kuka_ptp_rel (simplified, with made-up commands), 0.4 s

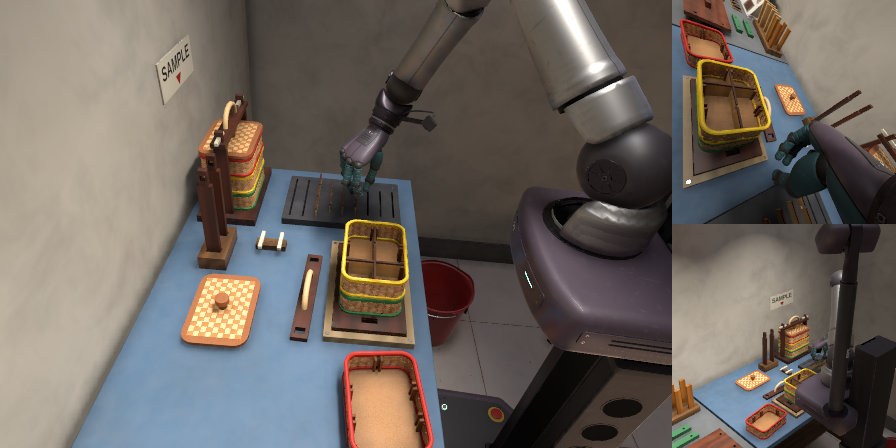R joints 47 51 -8 96 -127 -56 41, 408 -272 154, -2 1 -100, 67 74 -1, 12, tips 15 33 124, 23 60 125, 6 60 125, -10 40 66, -21 39 59. Torso joints 814. Base. Camera 398 548 717, 6 -77 -63, -99 -13 6

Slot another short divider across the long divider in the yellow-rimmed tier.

PTP_REL {A1 3.85, A2 5.08, A3 -1.15, A4 -6.57, A5 6.73, A6 3.43, A7 6.25}
GRIP(11.5)
